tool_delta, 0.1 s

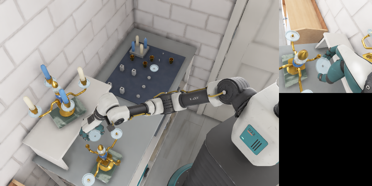R -220 1046 497, 5 100 -2, -95 4 -31, 51, tips 15 13 124, 24 79 125, 6 80 125, -10 42 56, -22 42 50. Base. Camera 1272, -1 82 58, 100 1 0

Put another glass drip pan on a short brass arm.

R511536489497500490486t501511499i499495500m500493499r500500500l500500500
